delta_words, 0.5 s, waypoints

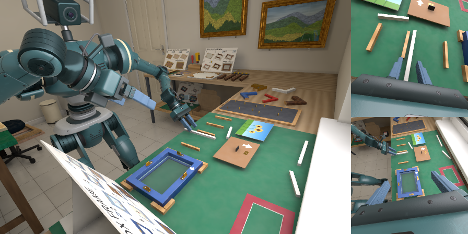R -119 154 440, 49 67 56, 79 -7 -61, 110. L 46 452 839, 55 71 -44, -62 -1 -79, 36. Base. Camera 496, -4 42 91, 100 9 0

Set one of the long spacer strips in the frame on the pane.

R up 1 near 1 L down 14 tipaway 0
